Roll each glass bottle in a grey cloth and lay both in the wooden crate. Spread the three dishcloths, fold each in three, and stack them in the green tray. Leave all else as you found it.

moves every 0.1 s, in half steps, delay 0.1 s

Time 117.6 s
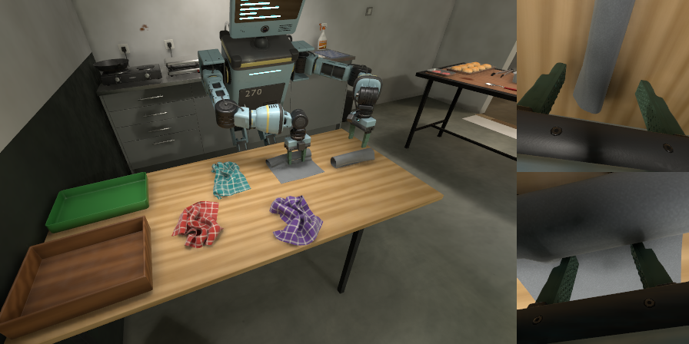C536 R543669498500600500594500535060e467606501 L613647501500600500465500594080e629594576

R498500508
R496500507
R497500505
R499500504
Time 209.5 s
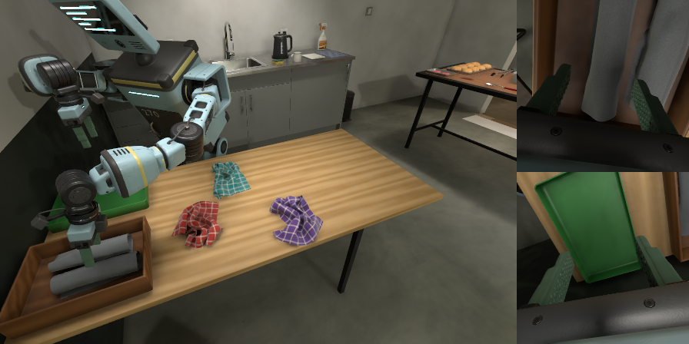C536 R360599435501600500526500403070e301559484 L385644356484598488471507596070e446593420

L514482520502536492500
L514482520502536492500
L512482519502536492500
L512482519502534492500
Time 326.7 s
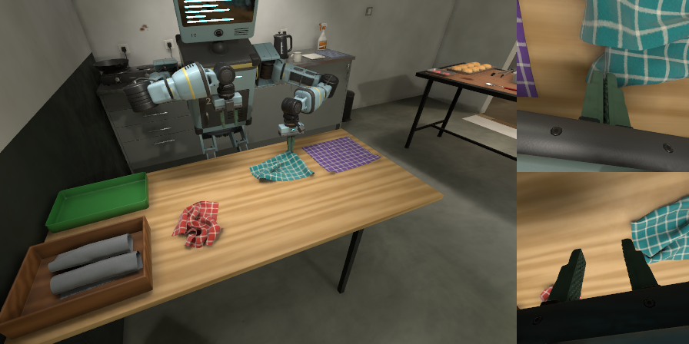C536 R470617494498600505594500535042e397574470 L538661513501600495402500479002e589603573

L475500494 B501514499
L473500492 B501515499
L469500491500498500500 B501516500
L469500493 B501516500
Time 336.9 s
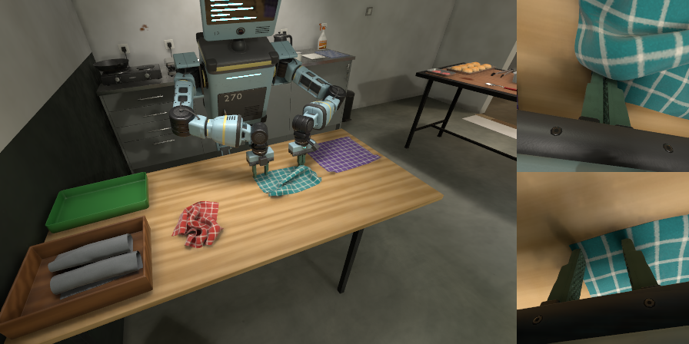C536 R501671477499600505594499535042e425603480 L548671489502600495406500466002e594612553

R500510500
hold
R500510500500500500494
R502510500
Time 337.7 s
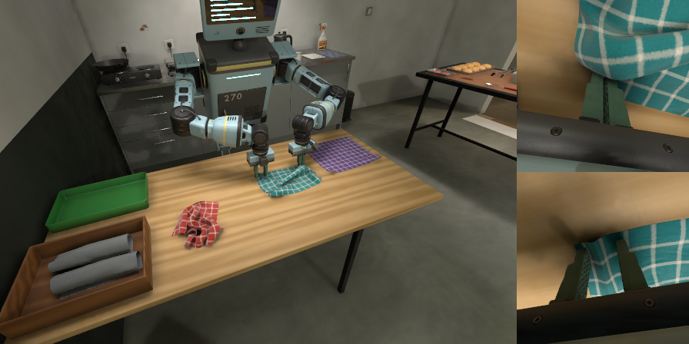C536 R501672477498600505594500535031e426603480 L548671489502600495406500466002e594612553

R503508503500500500494
hold
R501508502502498500495
R503508503
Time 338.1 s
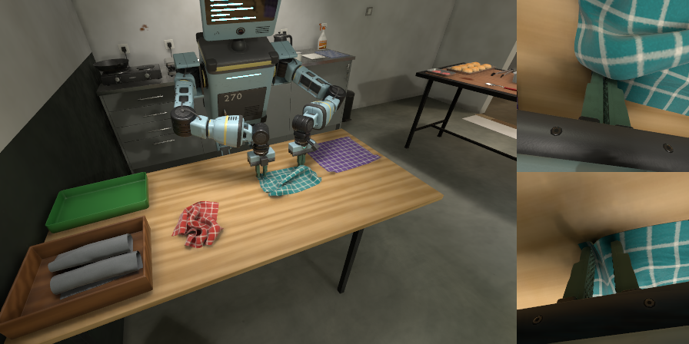C536 R502672477498600505594500534020e427603480 L548671489502600495406500466002e594612553

R503508503502500500495
hold
R501508502500500500497
R503508503
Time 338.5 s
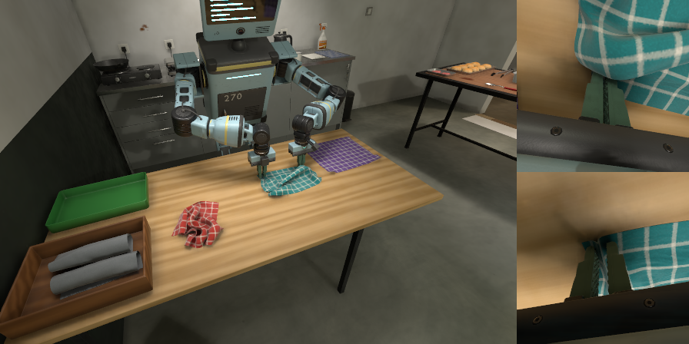C536 R502672477498600505594500535011e427603480 L548671489502600495406500466002e594612553

R503508503500500500495
hold
R501508502
hold
hold
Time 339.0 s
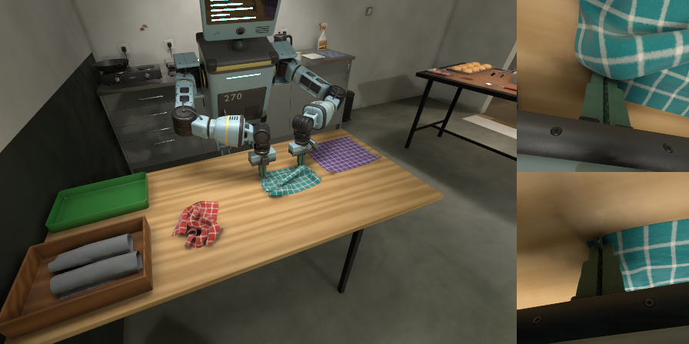C536 R503672478498600504594500535002e428603480 L548671489502600495406500466002e594612553

hold
R500488498 L500482498500500502500
R501466496502500500500 L500464498
R502448492502500500500 L501452496
R501444488 L499450496500498500500
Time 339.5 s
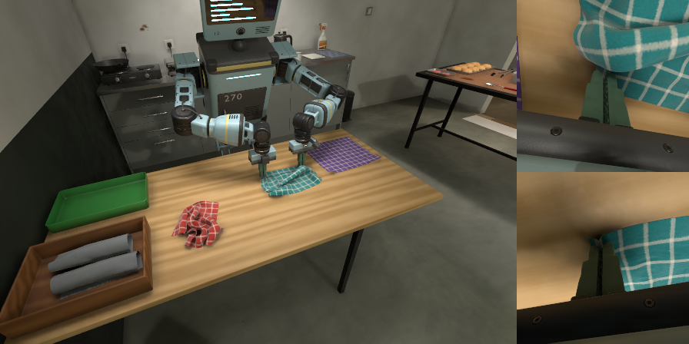C536 R503669477498600505594500535002e427602480 L548668489501600495406499466002e595611553

R502440482 L501444488
R506438477 L504440482
R506432473 L508434477
R507432469 L508432475
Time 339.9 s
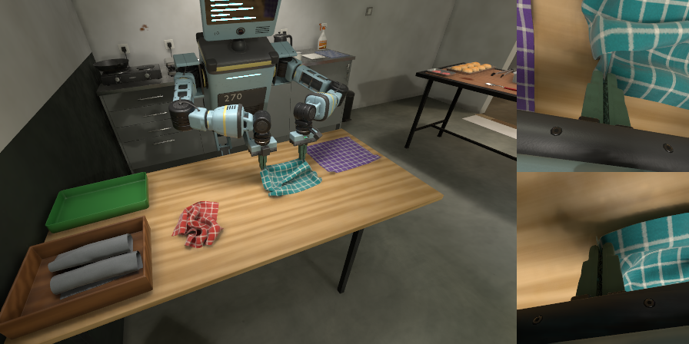C536 R504656474498600506594500535002e428595478 L548656487501600495406499465002e595605551

R507430469 L508432475
R507432469 L508432475
R508432467 L508432473
R507436469 L509436471
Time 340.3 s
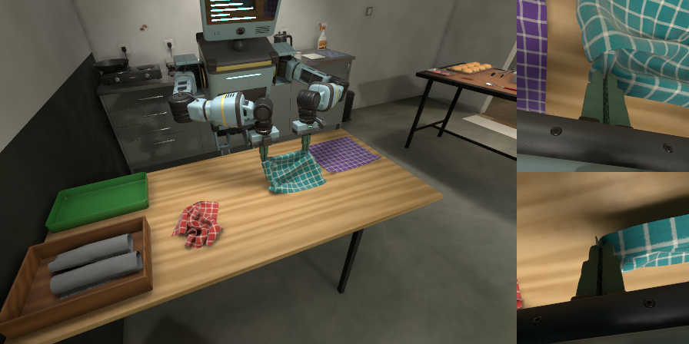C536 R505641467498600506594500535002e430587478 L550641481501600495406499465002e593598547

R508440467 L509440471
R508444467 L509444469
R508446467500500500500 L510446467e486448482
R508448467 L510448467e486442482
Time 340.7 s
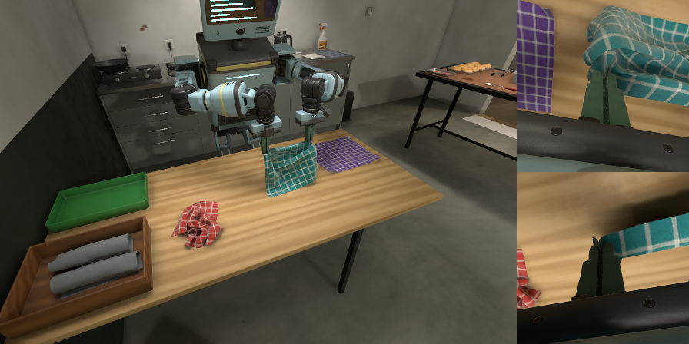C536 R507628460498600506594500535002e434580479 L552627475501600495406499465002e590591542

R508448465 L510448465
R508450465 L510450467
R508448467 L512446466
R509452469 L512452468
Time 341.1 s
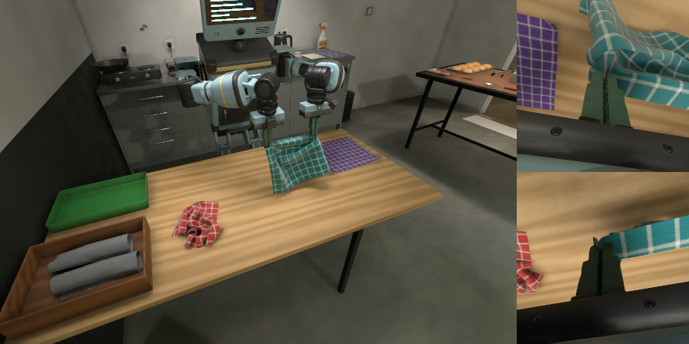C536 R509616452498600506594500535002e440574481 L554616468501600495406500465002e586580538

R509454469 L509456469e473460485
R509456469 L511456472e472454487
R509458471 L511456472e468460486
R508462473 L510462476
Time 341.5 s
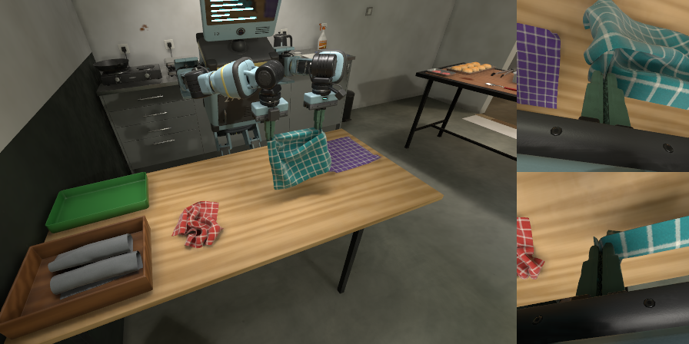C536 R511606445498600506594500535002e450567485 L556606461501600496406500465002e580572534

R504478482 L508478485
L503492495
R499500498
hold
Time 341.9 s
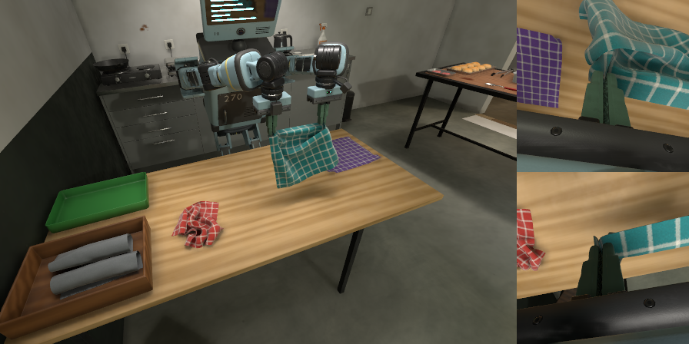C536 R512601442498600506594500535002e459564491 L558601458501600495406499465002e575568532

R498500500
hold
hold
hold
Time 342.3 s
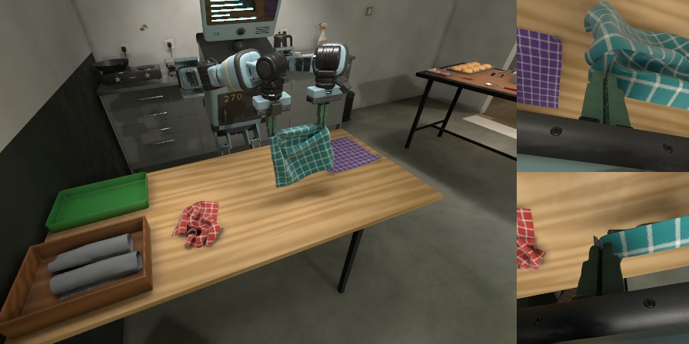C536 R512601442498600506594500535002e459564491 L558601458501600495406500465002e575568532

hold
hold
hold
hold
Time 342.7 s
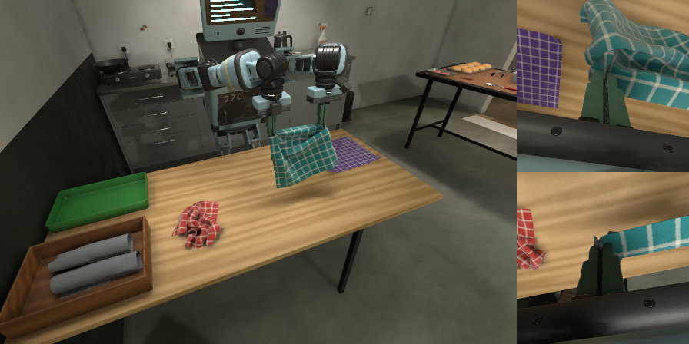C536 R512601442498600506594500535002e459564491 L558601458501600495406500465002e575568532

hold
hold
hold
hold
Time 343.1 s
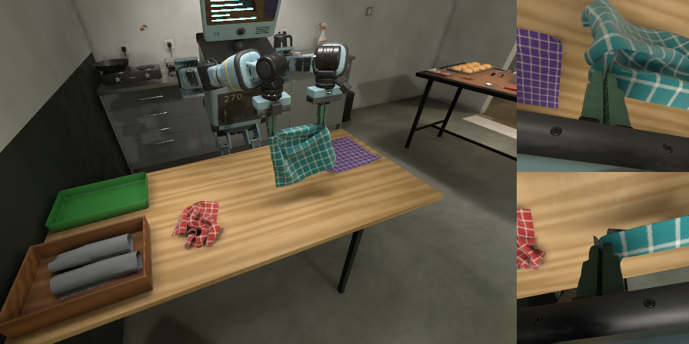C536 R512601442498600506594500535002e459564491 L558601458501600495406500465002e575568532

hold
hold
hold
hold
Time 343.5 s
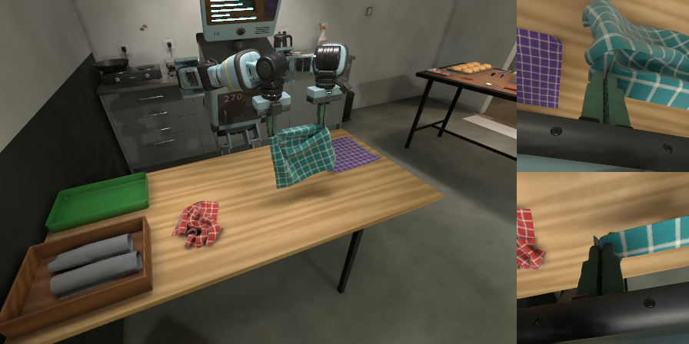C536 R512601442498600506594500535002e459564491 L558601458501600495406500465002e575568532

hold
hold
hold
hold
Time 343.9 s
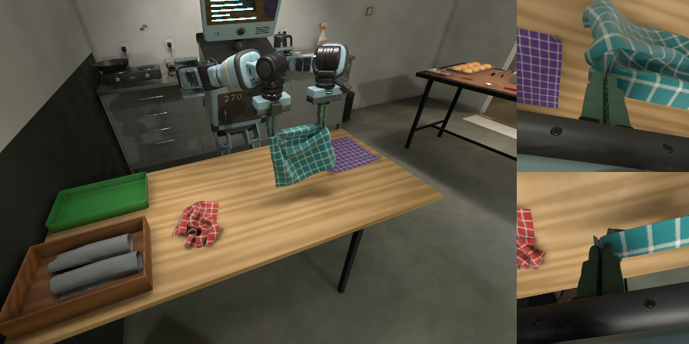C536 R512601442498600506594500535002e459564491 L558601458501600495406500465002e575568532

hold
hold
hold
hold
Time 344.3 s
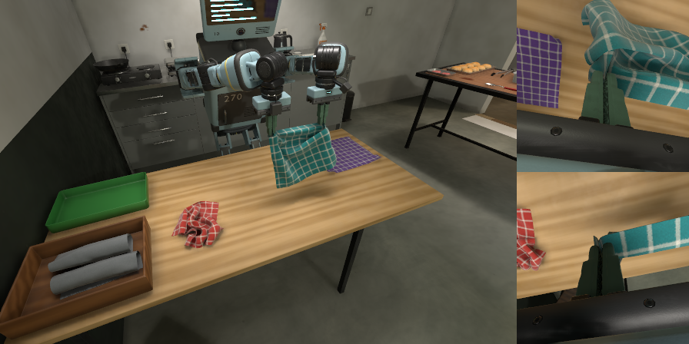C536 R512601442498600506594500535002e459564491 L558601458501600495406500465002e575568532

hold
hold
hold
hold
R500504502 L500504500
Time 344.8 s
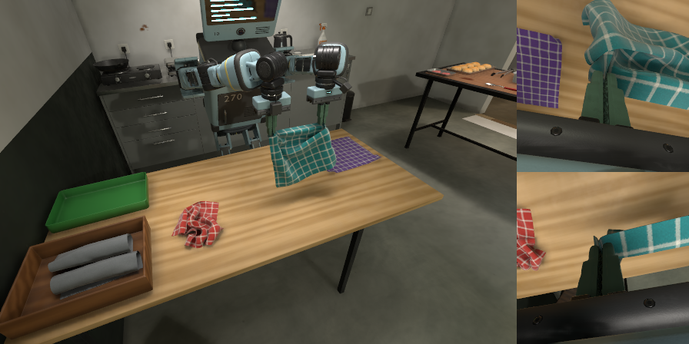C536 R512601442498600506594500535002e459564491 L558601458501600495406500465002e575568532

R496518507 L497520505
R493534513 L493536513
R491542519 L491544519
R492544525 L491544522
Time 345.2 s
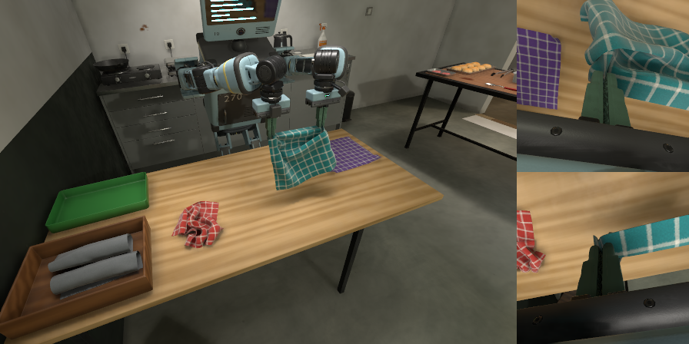C536 R511605443498600505594500535002e453566487 L557605459502600495406500465002e578570533

R491540531 L489542528
R488538532 L486538532
R487536536 L485536536
R484536539 L487534538
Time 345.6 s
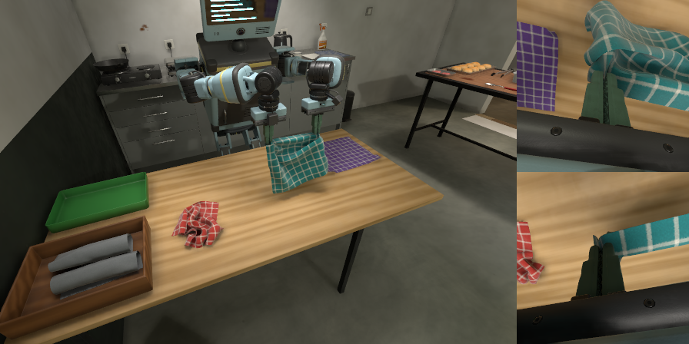C536 R509614449498600505594500535002e443572482 L554614465502600495406500465002e584576537

R486534540 L486534540
R487534538 L484534539
R487534538 L484534539
R487536538 L486534540
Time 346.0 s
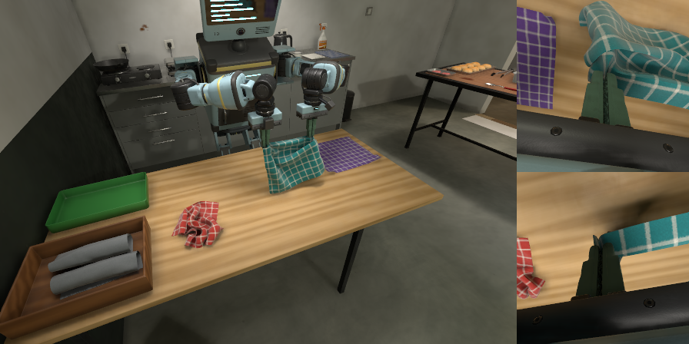C536 R506621458498600505594500535002e434577479 L551621473502600495406500465002e590581541

R487536538 L486536540
R486536540 L487536538
R487534538 L487536538
R487536538 L487536538
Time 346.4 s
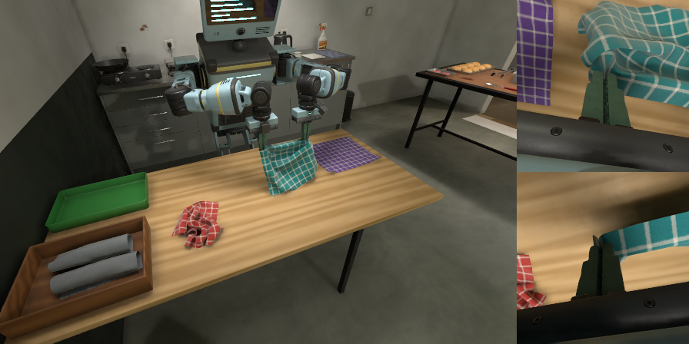C536 R503629466498600505594500535002e428582477 L548629481501600495406499465002e594586545

R487536538 L485536538
R487536538 L485536536
R485536536 L487536536
R485536536e484514500 L487536538
